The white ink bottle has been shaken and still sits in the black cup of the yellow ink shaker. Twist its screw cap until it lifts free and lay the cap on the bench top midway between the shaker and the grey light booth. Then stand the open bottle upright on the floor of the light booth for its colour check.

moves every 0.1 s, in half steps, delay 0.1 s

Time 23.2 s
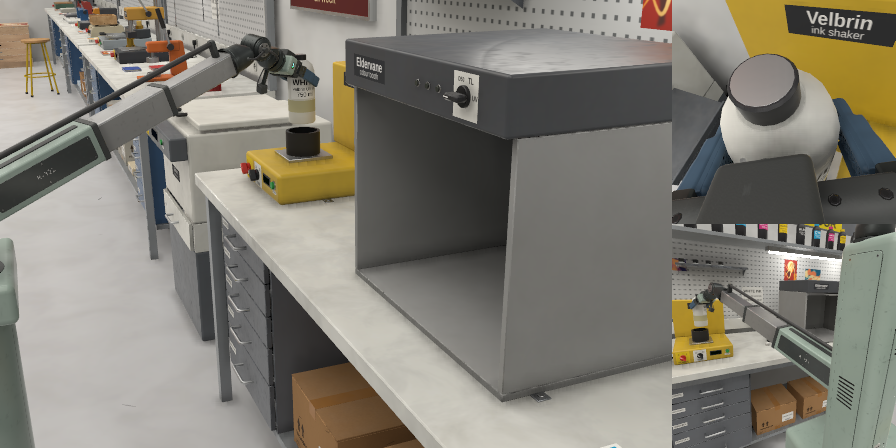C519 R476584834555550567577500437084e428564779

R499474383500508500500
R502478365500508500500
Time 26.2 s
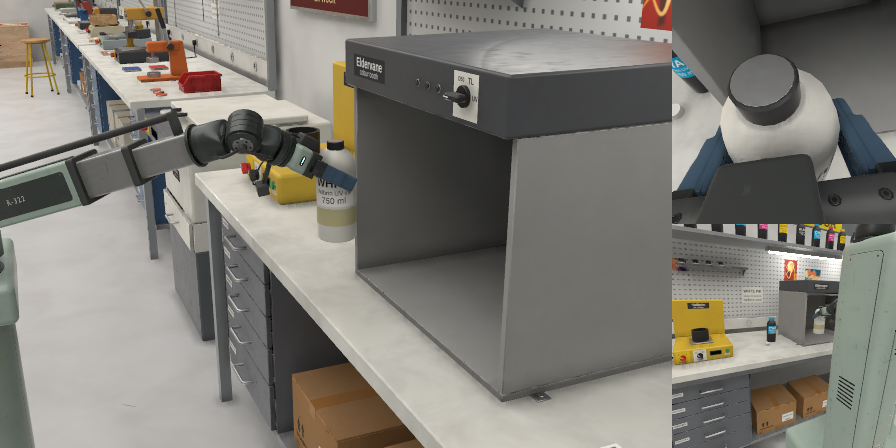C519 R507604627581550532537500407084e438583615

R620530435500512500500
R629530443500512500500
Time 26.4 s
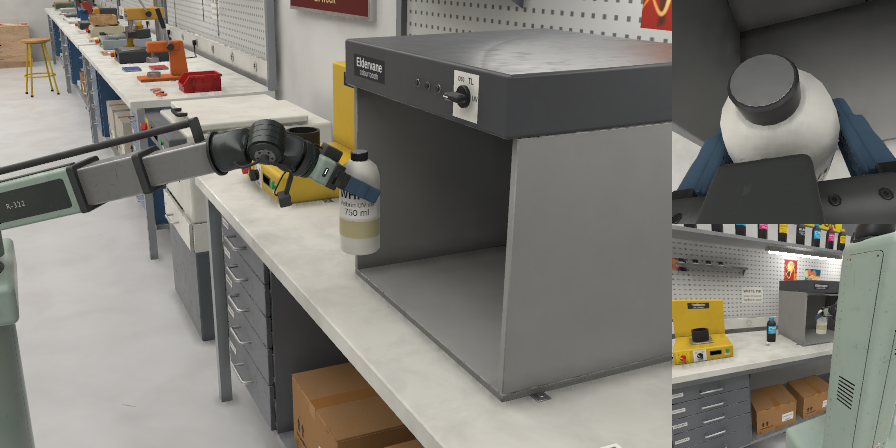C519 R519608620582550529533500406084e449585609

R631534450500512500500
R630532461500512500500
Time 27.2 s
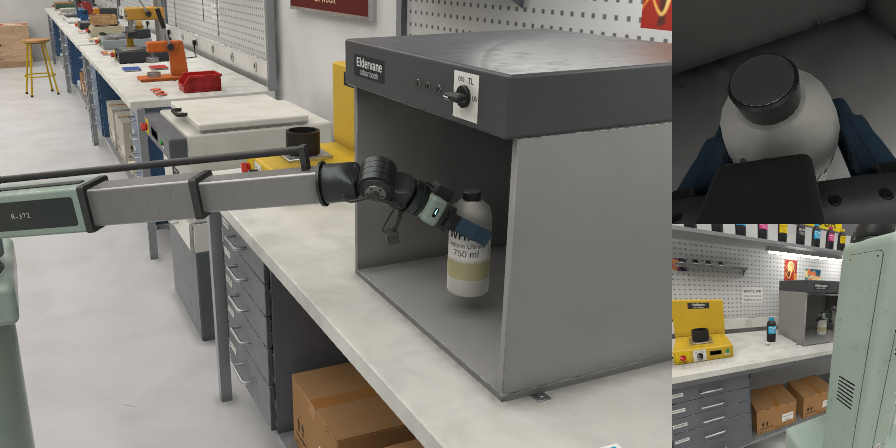C519 R570623603585550516519500402084e497598600

R530508497
R513502502500502500500
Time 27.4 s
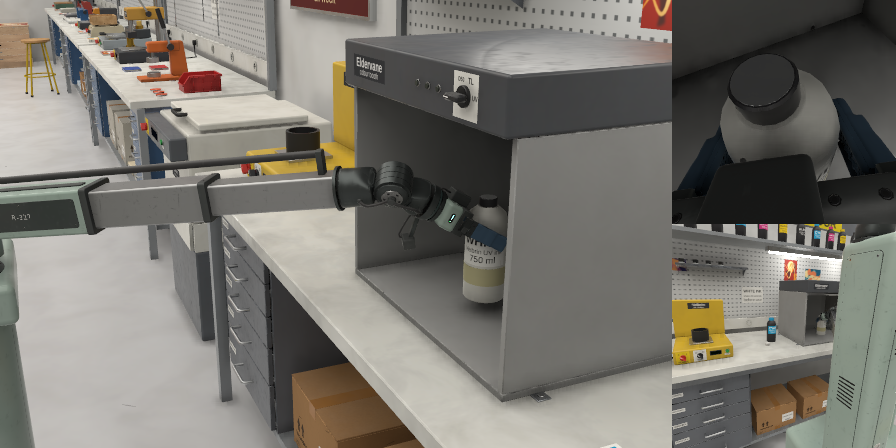C519 R577625602585550515517500401084e504599599

R504498501
hold
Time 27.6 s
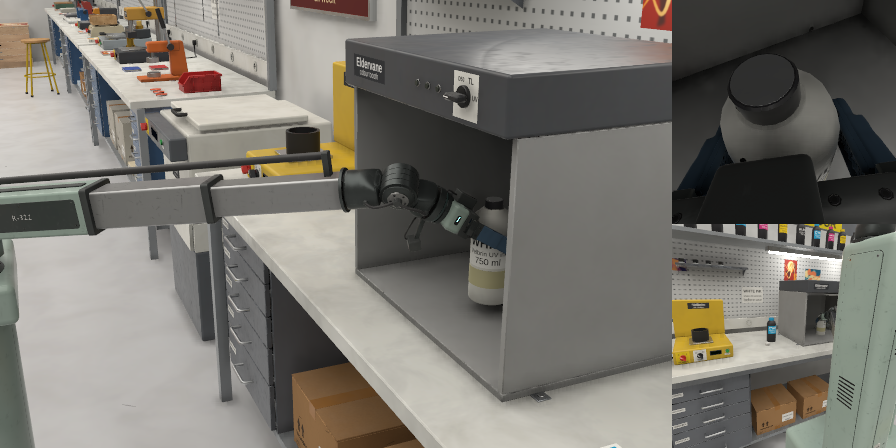C519 R579626602585550514517500401084e506600600

hold
hold
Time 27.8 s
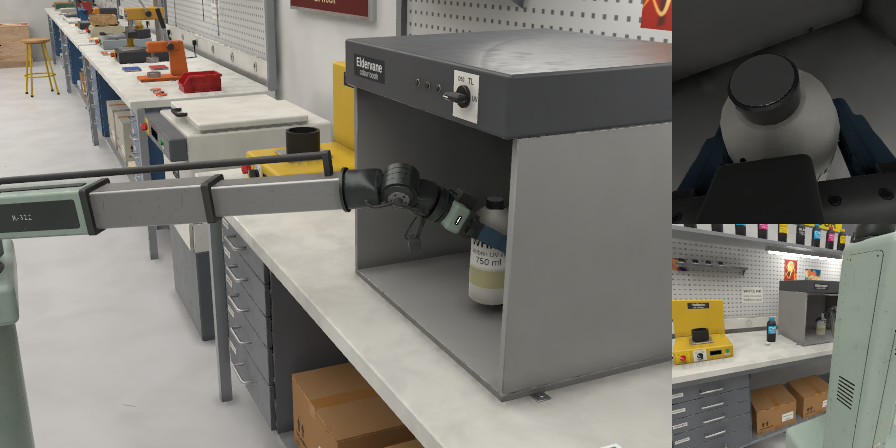C519 R579626602585550514516500401084e506600600

hold
R498498501
R498502501
R498510501
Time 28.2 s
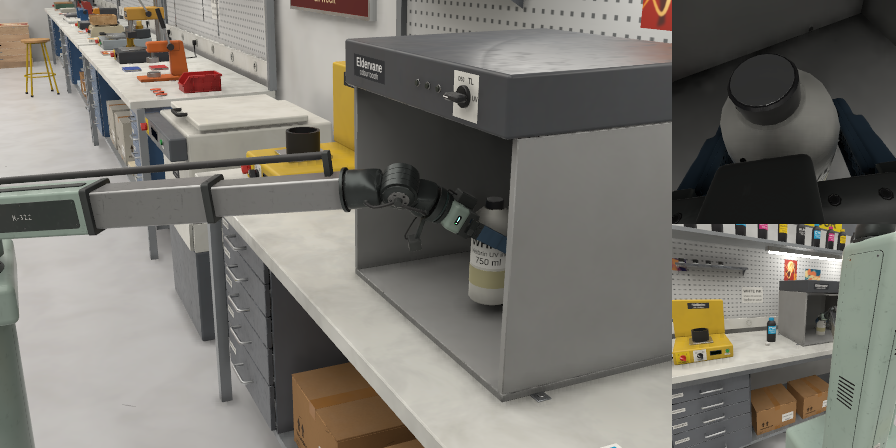C519 R579626602585550514516500401084e506600600

R500516500
R500518500
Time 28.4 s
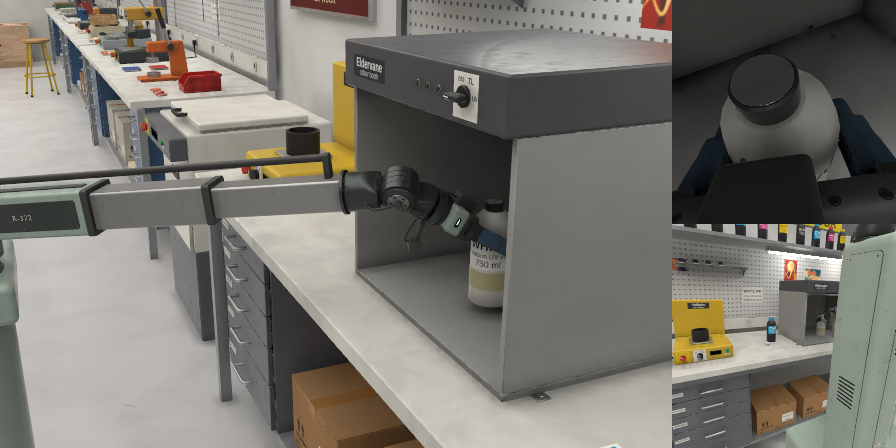C519 R579628602585550514516500401084e505601600

R498516501
R498512501
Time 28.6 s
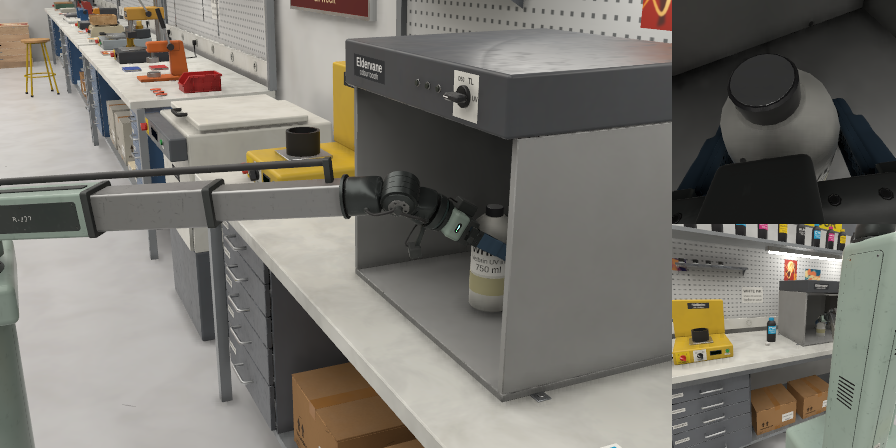C519 R579630602585550514516500401084e506603600

R498510501500500500510
hold
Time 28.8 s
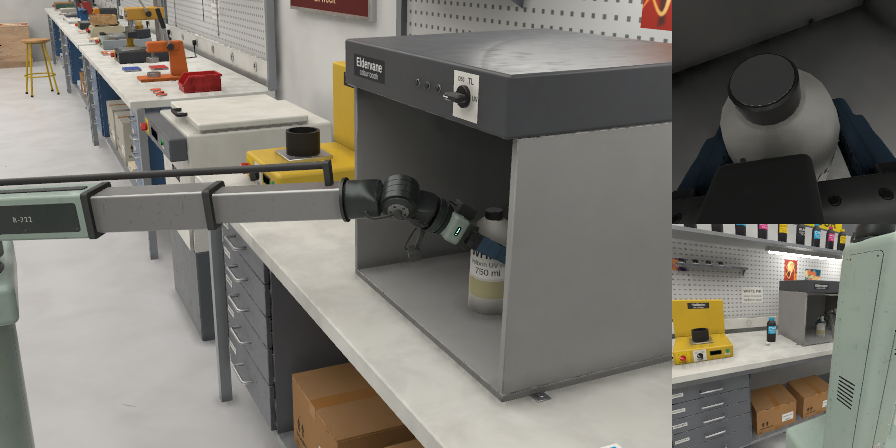C519 R579631602585550514516500401084e505605600

R500506500500500500500
hold
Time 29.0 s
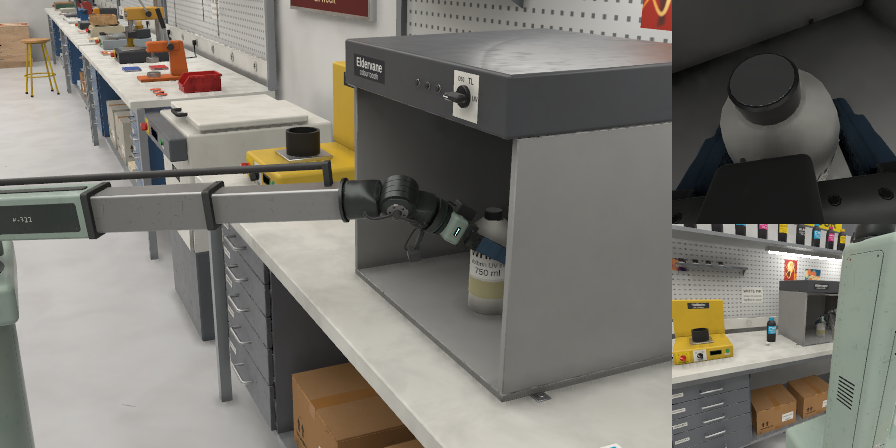C519 R579632602585550514516500401090e505605600

R499502498
R491498499
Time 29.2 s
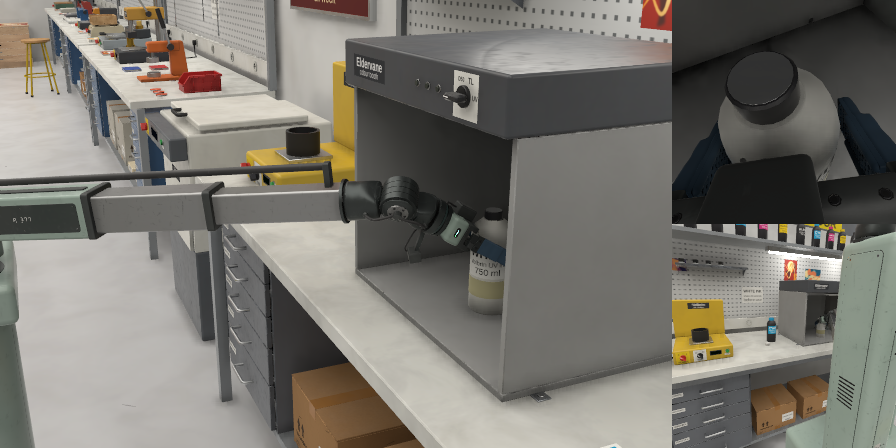C519 R579632602585550514516500401094e505605600

R480496498
R463492495
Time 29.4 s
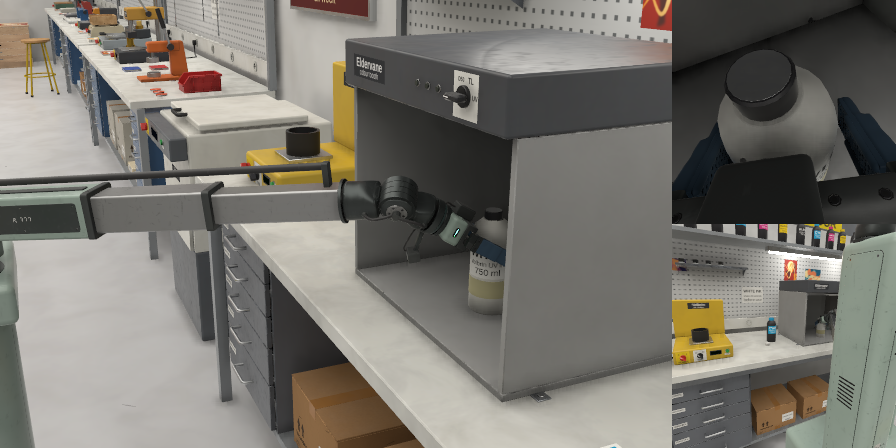C519 R578631602585550514516500401094e505605600

R447486492
R429480489
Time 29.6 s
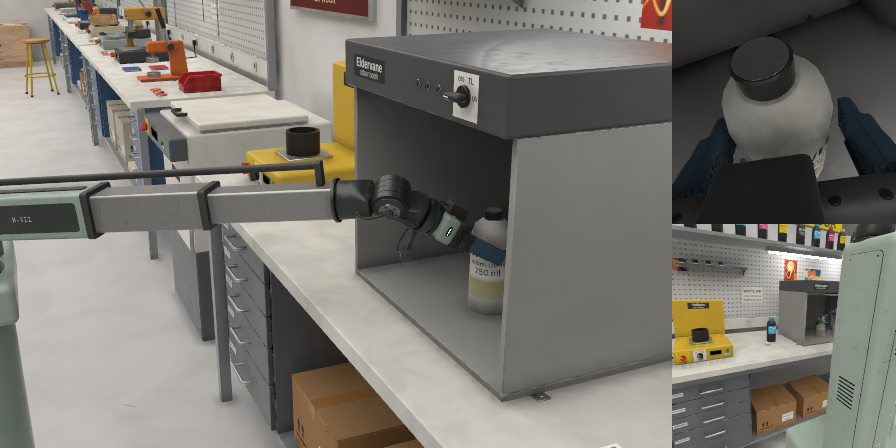C519 R573631601585550514516500401094e502605599

R416478487
R405478484
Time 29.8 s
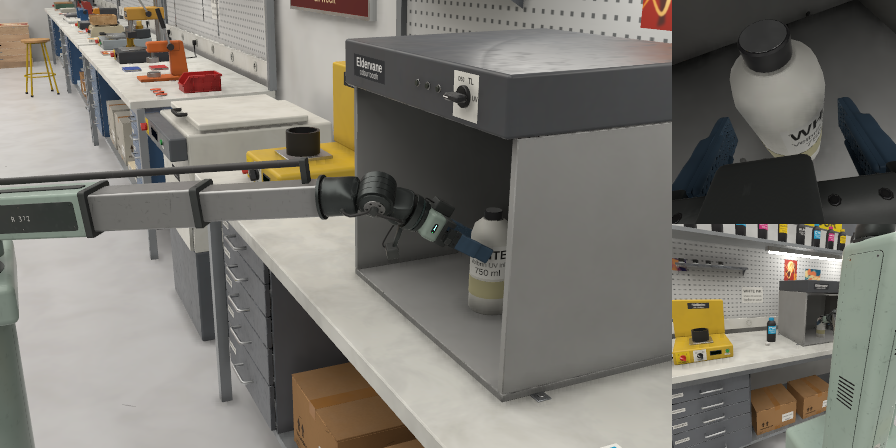C519 R566628600585550514516500401094e495603599

R396476482
R392476482
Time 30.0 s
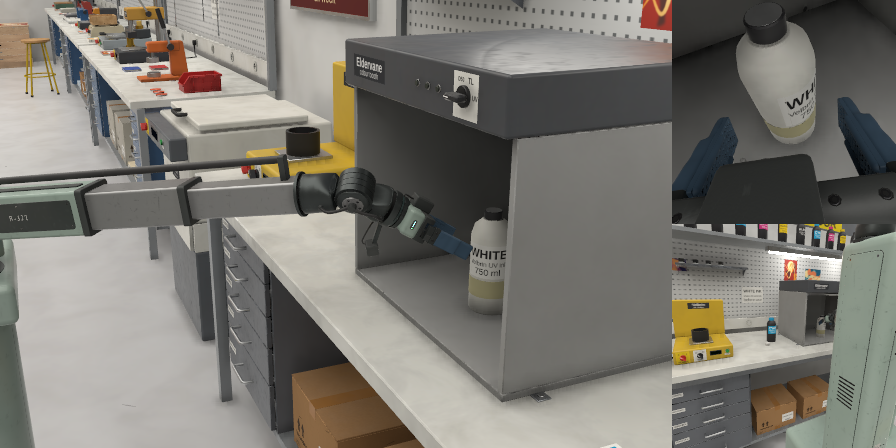C519 R556626598585550514516500401094e486601597

R392474482
R398476482
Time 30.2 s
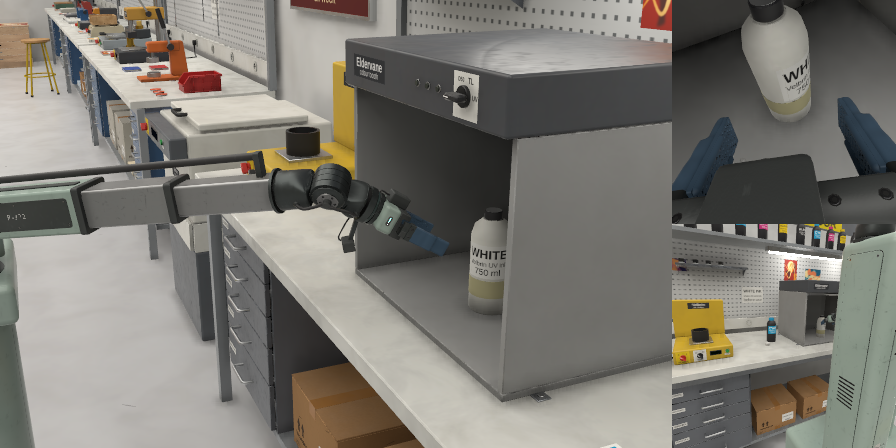C519 R545624596585550514516500401094e475599596

R412480486
R436486491
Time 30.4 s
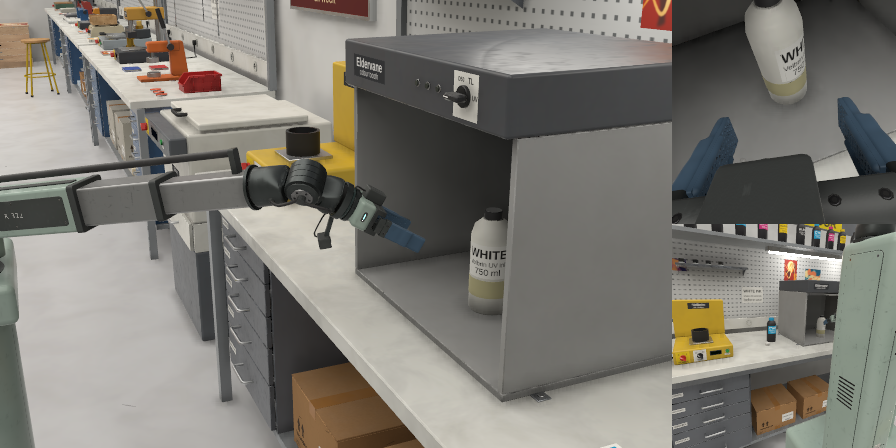C519 R534621595585550514516500401094e464597595

R460492494
R482496497
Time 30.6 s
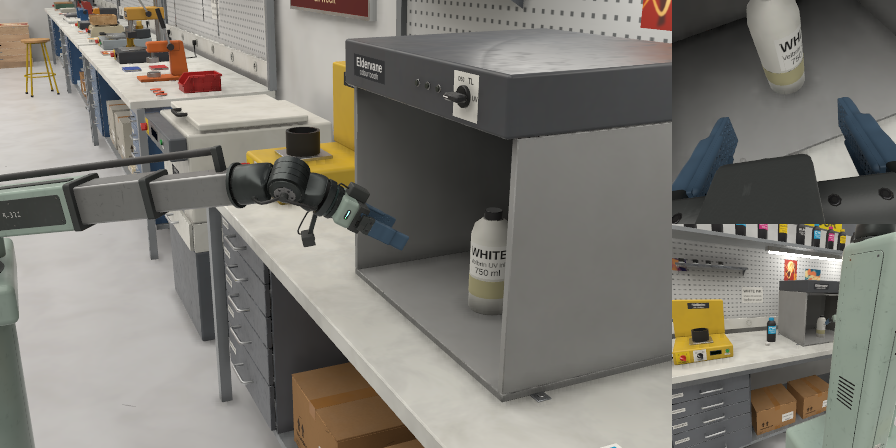C519 R528620594585550514516500401094e457596594

hold
hold
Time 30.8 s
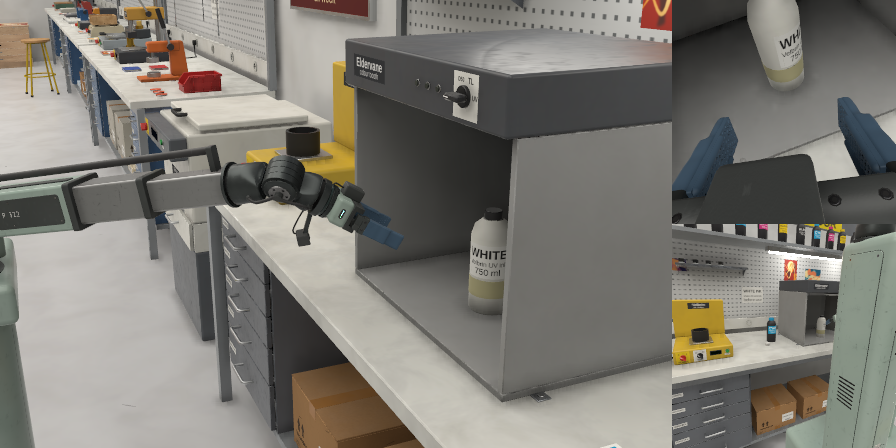C519 R527619594585550514516500401094e455595594

hold
hold
